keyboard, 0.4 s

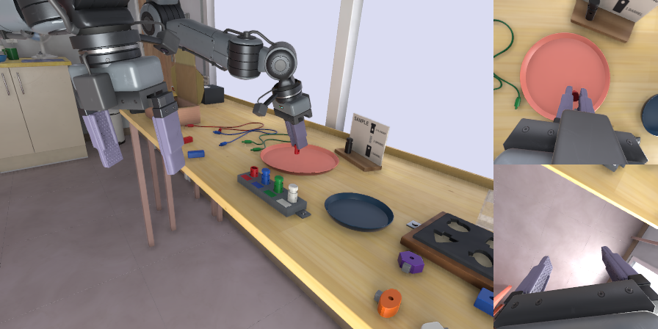R -137 148 350, 11 99 5, 93 -8 -36, 94. L 137 246 701, 29 95 13, 41 0 -91, 15. Base. Camera 312, 1 41 91, 100 -1 0

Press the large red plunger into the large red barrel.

L> a29 r5 s27 e27 x15
